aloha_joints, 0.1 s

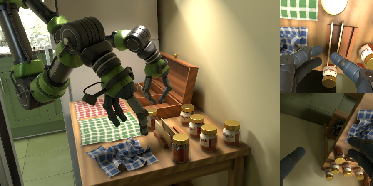R joints 59 15 114 8 -87 -167, 384 -622 233, 23 11 -97, -45 89 0, 72, tips 0 -45 145, 12 44 147, -12 44 147. L joints -49 46 50 -23 -69 -124, 556 -291 154, -9 -13 -99, 100 1 -10, 12, tips 0 15 145, 12 -14 146, -12 -14 146. Torso joints 676. Base. Camera 267 -1223 522, 22 92 -33, 96 -26 -7
[-0.847, 0.801, 0.873, -0.401, -1.199, -2.170, 0.10, 0.000, 0.015, 0.145, 0.012, -0.014, 0.146, -0.012, -0.014, 0.146, 1.026, 0.257, 1.995, 0.147, -1.522, -2.920, 0.57, 0.000, -0.045, 0.145, 0.012, 0.044, 0.147, -0.012, 0.044, 0.147, 0.676, 0.000, 0.000, 0.000]

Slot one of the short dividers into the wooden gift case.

[-0.854, 0.809, 0.858, -0.406, -1.189, -2.158, 0.10, 0.000, 0.015, 0.145, 0.012, -0.014, 0.146, -0.012, -0.014, 0.147, 1.026, 0.257, 1.995, 0.148, -1.523, -2.920, 0.57, 0.000, -0.045, 0.145, 0.012, 0.045, 0.146, -0.012, 0.045, 0.146, 0.676, 0.000, 0.000, 0.000]
